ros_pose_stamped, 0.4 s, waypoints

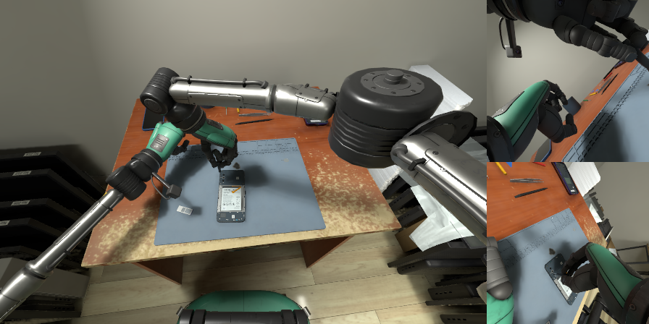R 463 64 844, -24 7 -97, 33 -93 -14, 1, tips 13 35 124, 21 50 123, 4 52 123, -9 33 67, -19 34 62. L 574 161 824, 74 -24 -63, -53 37 -76, 11, tips 17 -29 106, 18 -65 108, 7 -44 74, -10 -40 66, -21 -39 60. Base. Head 0 44. Camera 148 0 1259, 60 0 -80, 0 -100 0
right_pose: {position: {x: 0.4630, y: 0.0640, z: 0.8437}, orientation: {x: -0.977, y: -0.175, z: 0.111, w: 0.054}}
right_gripper: {position: 0.0006}
right_thumb: {thumb_x: 0.0133, thumb_y: 0.0353, thumb_z: 0.1244}
right_index: {index_x: 0.0210, index_y: 0.0497, index_z: 0.1227}
right_middle: {middle_x: 0.0041, middle_y: 0.0521, middle_z: 0.1231}
right_ring: {ring_x: -0.0087, ring_y: 0.0328, ring_z: 0.0672}
right_little: {little_x: -0.0195, little_y: 0.0338, little_z: 0.0622}
left_pose: {position: {x: 0.5741, y: 0.1614, z: 0.8244}, orientation: {x: -0.460, y: 0.777, z: -0.322, w: 0.283}}
left_gripper: {position: 0.0106}
left_thumb: {thumb_x: 0.0174, thumb_y: -0.0286, thumb_z: 0.1063}
left_index: {index_x: 0.0178, index_y: -0.0648, index_z: 0.1078}
left_middle: {middle_x: 0.0065, middle_y: -0.0436, middle_z: 0.0740}
left_ring: {ring_x: -0.0096, ring_y: -0.0400, ring_z: 0.0659}
left_little: {little_x: -0.0209, little_y: -0.0392, little_z: 0.0597}
base: {forward: 0.0000, left: 0.0000, turn_left: 0.000}
head: {pan: 0.003, tilt: 0.766}

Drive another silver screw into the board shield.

right_pose: {position: {x: 0.4637, y: 0.0645, z: 0.8476}, orientation: {x: -0.948, y: -0.294, z: 0.117, w: 0.040}}
right_gripper: {position: 0.0000}
right_thumb: {thumb_x: 0.0122, thumb_y: 0.0384, thumb_z: 0.1237}
right_index: {index_x: 0.0209, index_y: 0.0490, index_z: 0.1226}
right_middle: {middle_x: 0.0044, middle_y: 0.0500, middle_z: 0.1225}
right_ring: {ring_x: -0.0088, ring_y: 0.0320, ring_z: 0.0678}
right_little: {little_x: -0.0190, little_y: 0.0334, little_z: 0.0625}
left_pose: {position: {x: 0.5747, y: 0.1612, z: 0.8245}, orientation: {x: -0.463, y: 0.777, z: -0.324, w: 0.278}}
left_gripper: {position: 0.0111}
left_thumb: {thumb_x: 0.0173, thumb_y: -0.0280, thumb_z: 0.1065}
left_index: {index_x: 0.0180, index_y: -0.0647, index_z: 0.1078}
left_middle: {middle_x: 0.0065, middle_y: -0.0437, middle_z: 0.0742}
left_ring: {ring_x: -0.0096, ring_y: -0.0400, ring_z: 0.0658}
left_little: {little_x: -0.0206, little_y: -0.0393, little_z: 0.0598}
base: {forward: -0.0001, left: 0.0000, turn_left: 0.000}
head: {pan: 0.004, tilt: 0.766}
